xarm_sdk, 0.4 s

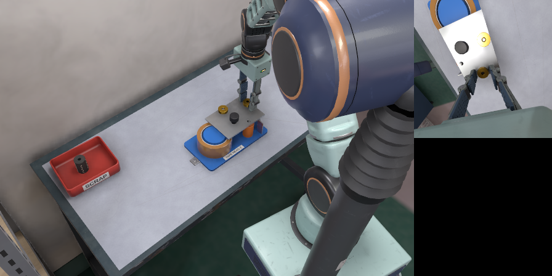R 498 -102 92, 1 0 -100, 99 11 1, 37. Base. Camera -235 428 997, 56 -30 -77, -47 -88 0
arm.set_servo_cartesian([497.7, -102.4, 92.5, 179.6, 0.3, 96.6])
arm.set_gripper_position(226)
base.move(0.0, 0.0, 0.0)

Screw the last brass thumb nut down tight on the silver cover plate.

arm.set_servo_cartesian([497.3, -102.0, 92.1, 180.2, 0.2, 151.3])
base.move(-0.1, 0.0, 0.0)
